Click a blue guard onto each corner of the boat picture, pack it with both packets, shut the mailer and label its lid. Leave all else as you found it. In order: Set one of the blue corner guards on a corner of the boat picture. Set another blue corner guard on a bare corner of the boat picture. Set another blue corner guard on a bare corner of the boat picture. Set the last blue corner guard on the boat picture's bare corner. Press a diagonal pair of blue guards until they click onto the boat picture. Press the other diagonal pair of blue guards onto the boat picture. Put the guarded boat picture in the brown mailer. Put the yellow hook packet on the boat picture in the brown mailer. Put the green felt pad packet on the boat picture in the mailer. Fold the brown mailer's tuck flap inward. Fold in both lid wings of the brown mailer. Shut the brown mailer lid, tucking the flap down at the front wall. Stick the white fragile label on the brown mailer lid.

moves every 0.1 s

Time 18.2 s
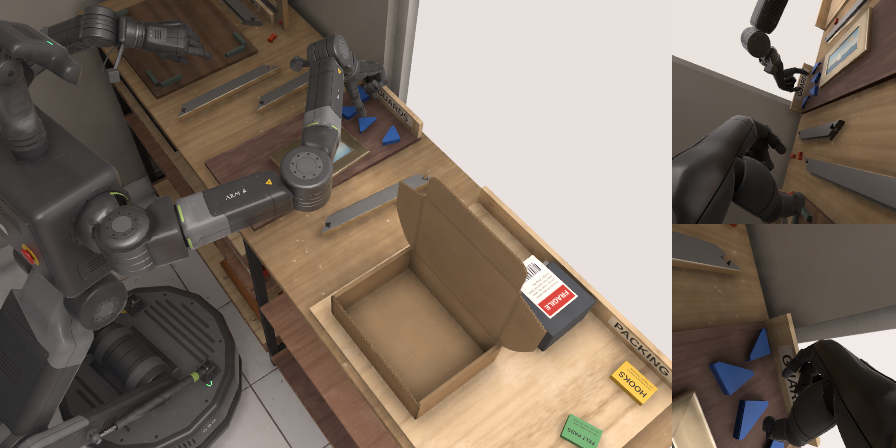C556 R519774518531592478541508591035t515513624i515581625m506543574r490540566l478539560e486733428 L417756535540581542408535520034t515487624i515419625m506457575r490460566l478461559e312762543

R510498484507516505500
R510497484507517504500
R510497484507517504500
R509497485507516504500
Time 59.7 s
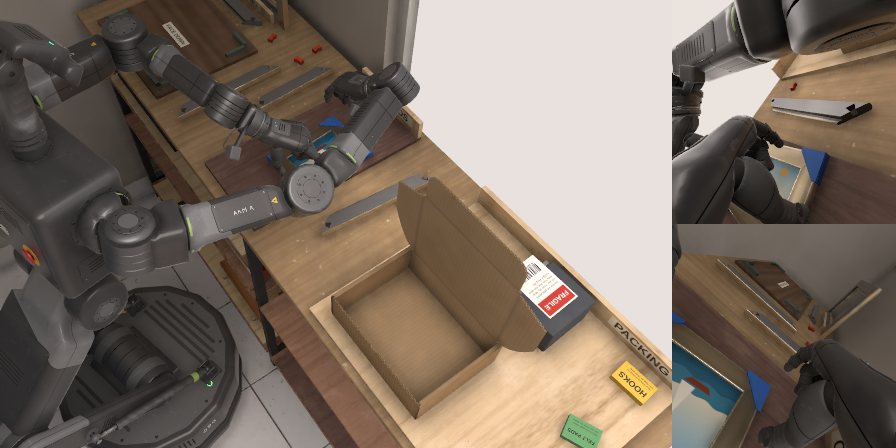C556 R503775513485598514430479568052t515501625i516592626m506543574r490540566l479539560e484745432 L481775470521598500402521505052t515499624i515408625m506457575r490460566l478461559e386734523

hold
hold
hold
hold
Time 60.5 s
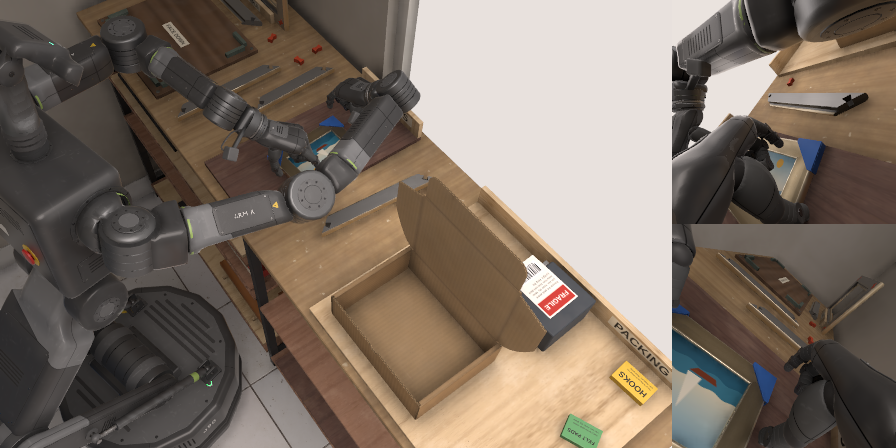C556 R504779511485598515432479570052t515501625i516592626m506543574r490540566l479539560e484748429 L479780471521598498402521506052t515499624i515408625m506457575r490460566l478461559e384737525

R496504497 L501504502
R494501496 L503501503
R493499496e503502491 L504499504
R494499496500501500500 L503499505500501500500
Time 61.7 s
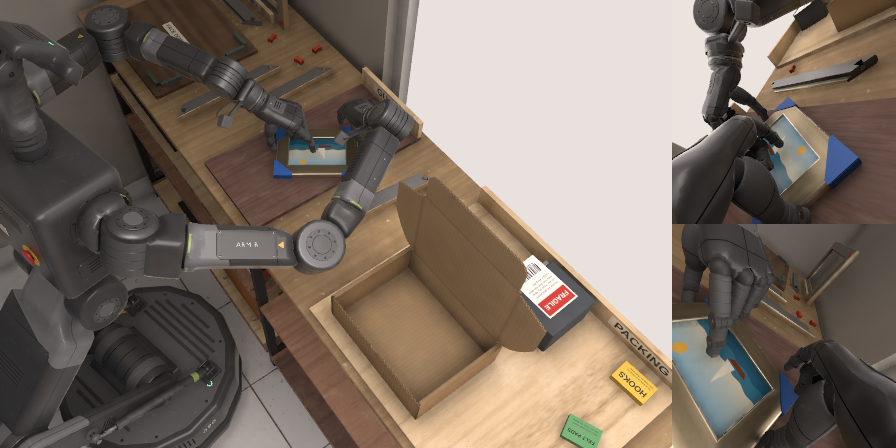C556 R508781498492598517457482588055t512499624i516592626m506543574r490540566l479539560e490754404 L475781491518598495404519521055t515503624i515408625m506457575r490460566l478461559e373737534

R494499481499515500500t509505501 L504499528500506500500
R491499482500515500500t509506501 L506499526500507501500t499489501
R488499483500515500500t508507501 L509499524500507501500t500489501
R486499484499515500500 L512499522500507500500t501488501
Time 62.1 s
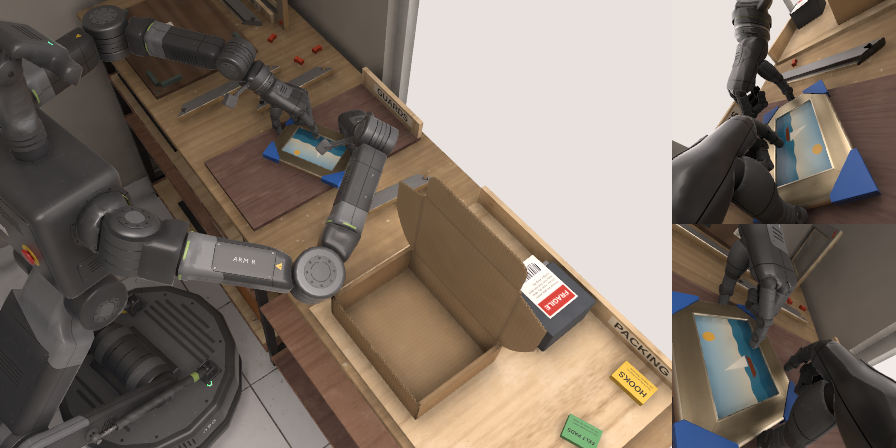C556 R506781490496598517476483595055t515498624i516592626m506543574r490540566l479539560e490754389 L478781502516599494406517529054t511501624i515408625m506457575r490460566l478461559e372738535

R483499485499514500500t507508501e498493470 L514499520501506500500t502488501
R482499487500513501500t506509501e498492475 L514499517501506500500t503488501
R487500493500509501500 L509500509t505489501
R492501499t504510501 L504501502
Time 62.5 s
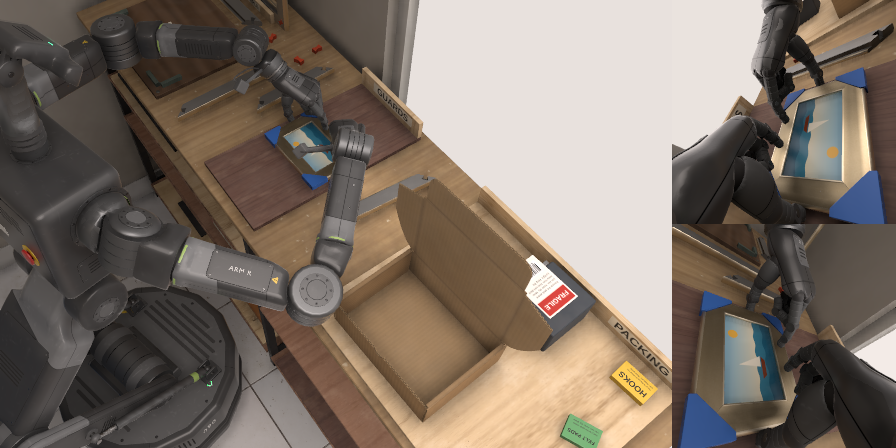C556 R501781485499599516492484598055t517499624i516592626m506543574r490540566l479539560e489752379 L483782509515599494408516536051t511498624i515408625m506457575r490460566l478461559e377741531

R495501502t504510501 L501501498t506491500
R496500503 L501500496499500499500t506491500
R497497504t505511501 L501497496t507491500
R497493503 L501493496
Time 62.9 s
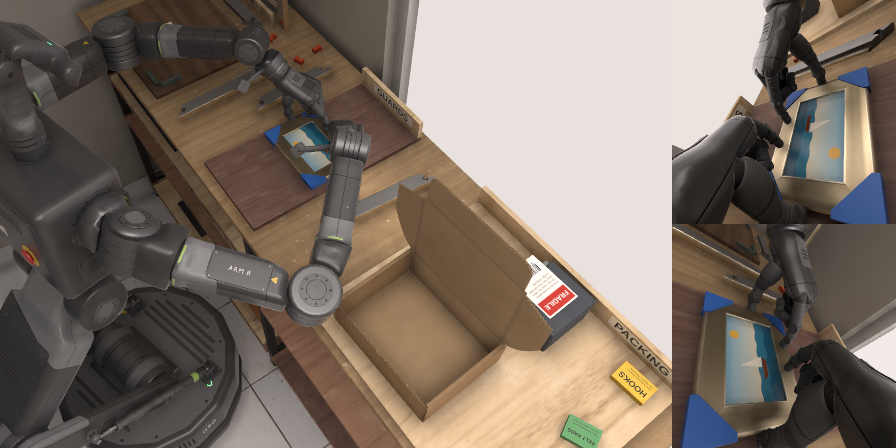C556 R500781485499599515492485599055t516499624i516592626m506543574r490540566l479539560e489752380 L483782509515599494408516536052t512499624i515408625m506457575r490460566l478461559e377741531

R497486503t505512501 L500485496t508490501
R495479502t505513501 L498479495
R489482502t503510501 L492483495t508489501
R480490502t501513501i500493500m500500498r500500499l500500499 L484491495t508489501
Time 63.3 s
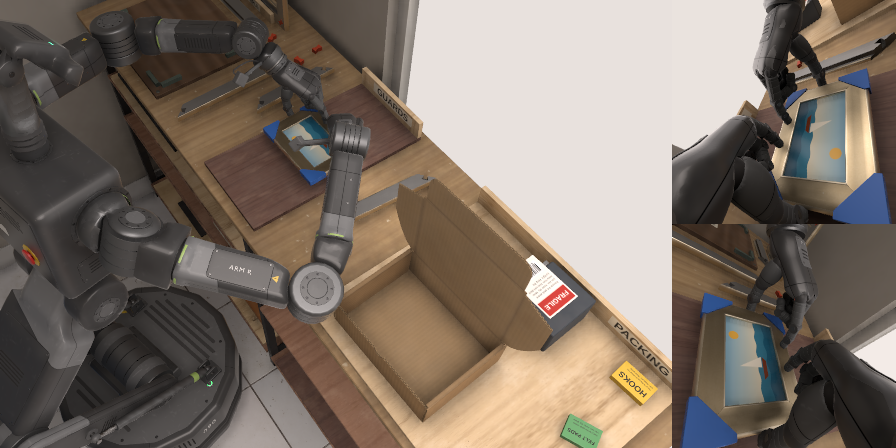C556 R499776485499599516493484598055t515499624i515592626m506543574r490540566l479539560e490750380 L482776509515599494408516537053t513500624i515408625m506457575r490460566l478461559e376738532

R470494502501501500500t501518501i500486501m500500497r500500497l500500497 L474495495t509488502e479495516
R463495501t502521500i500484500m500500497l501500497 L466494495499501500500e473494519
R459494501t505502500i500506499m500500502r500500501l500500501 L462494495e469495519
R458494501t507500501l500500502 L462494495t507486501
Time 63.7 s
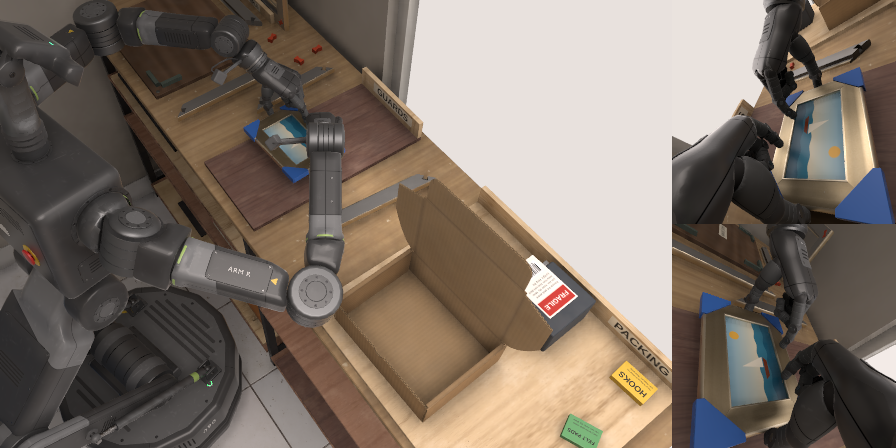C556 R487775485499599516493484598045t509502624i515580626m507543572r490540564l479539557e489750378 L470775509515599494409516537054t515501624i515408625m506457575r490460566l478461559e365736539

R458494501t509500501i500514499 L462494495t507485501
R460495501500501500500t509504501i500505499 L463495495
R466495501t509509501i500501500 L469496496
R475495501501501501500t508510501 L477496496499501500500t506488500
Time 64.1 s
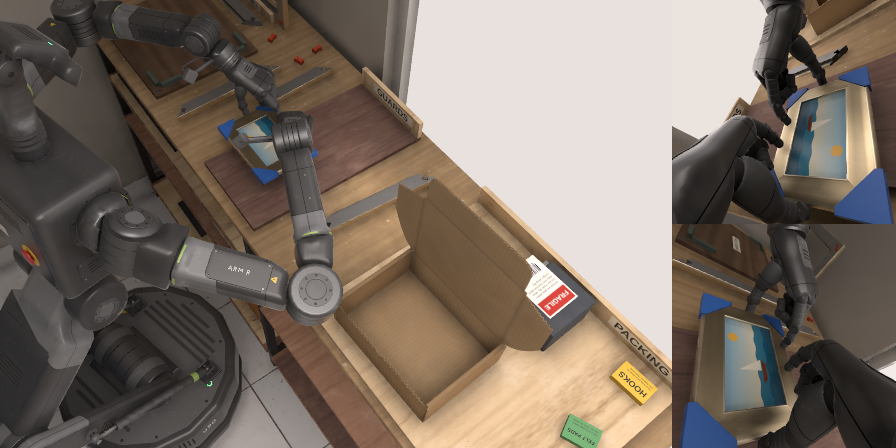C556 R472774484500599516494484599059t513494623i515593625m506544574r490540566l479539559e490750379 L456774509515599494409516537051t516499625i515408625m506457575r490460566l478461559e352736545

R485496502501501501500t507512501 L487497496
R493497502t507512501 Lt506488500
Rt507513501
Rt507513501
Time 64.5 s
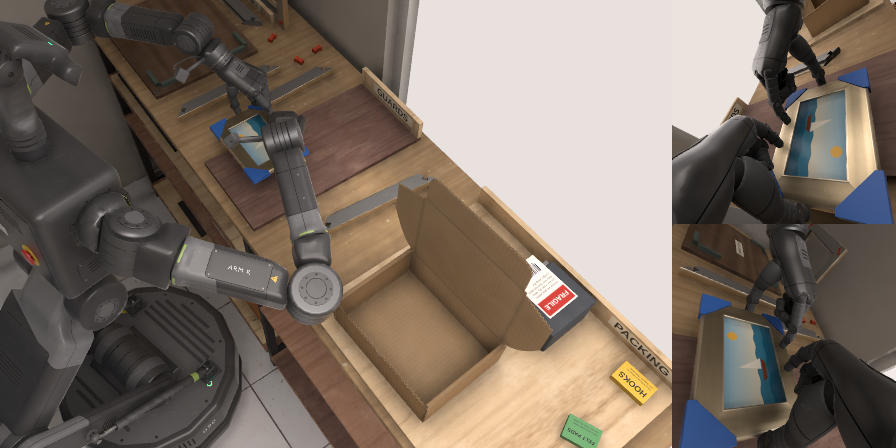C556 R469774484499599516494484599057t514497624i515592625m506544574r490540566l479539559e490750379 L452774509515599494409516538052t515500624i515408625m506457575r490460566l478461559e350736546

Rt507514501
Rt507514501 Lt506486501
Rt507515501
R497496503t507516501 L500496496
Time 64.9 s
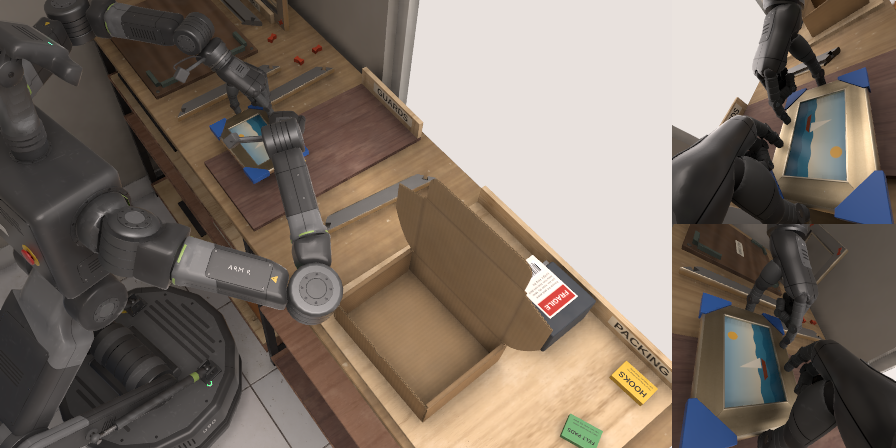C556 R469774484499599516494484599056t515498624i515592625m506544574r490540566l479539559e490750379 L452774509515599494409516539053t515500624i515408625m506457575r490460566l478461559e350736546

R496489502t507516501e499497503 L500489495e502504496
R496480502t507517501e496493503 L500481495500499499500e502506493
R496473502e494488504 L499473495t507485501e503503490
R496470502501500500500t507518501e495486506 L499470495e504499489
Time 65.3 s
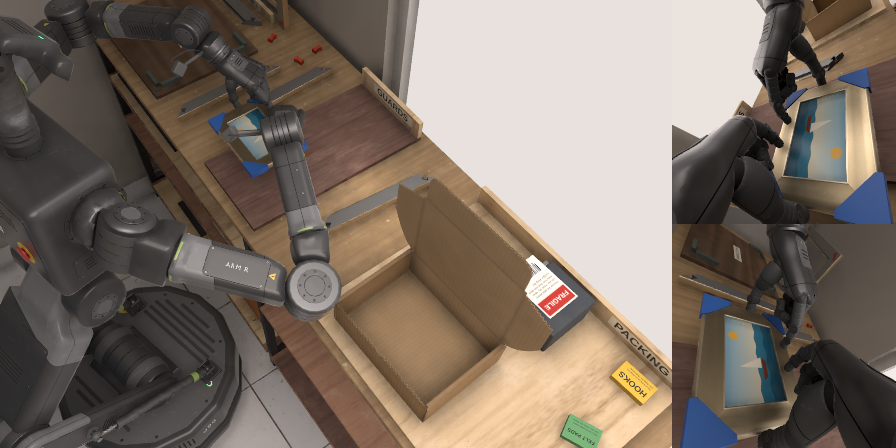C556 R469767484499599516494484599055t515498624i515592625m506544574r490540566l479539559e488747380 L452767508515599494409516538053t514500624i515408625m506457575r490460566l478461559e350737544

R497471503t507518501e495486506 L500471496t507484500e504495489
R498474503501501500500t508519501e495486505 L501475497e504493489
R498476504e495485504 L501478496e503491490
R497477503t508519501e495484504 L500478495t508484501e504491490
